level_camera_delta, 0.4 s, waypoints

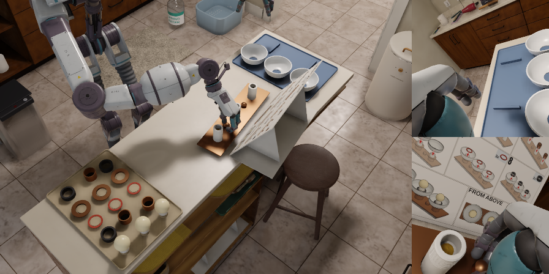R 88 1224 1066, -1 100 0, 59 1 -81, 19, tips 22 38 153, 34 77 154, 9 78 154. L 225 1074 1640, 0 100 -1, -99 0 14, 119, tips 22 14 152, 34 -130 153, 9 -130 155. Camera 1267, 0 78 63, 100 0 0

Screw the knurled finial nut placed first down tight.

R497500499501412499502t499499500i500501501m500502500 L499499499500500500500t500500500i499501500m500500500
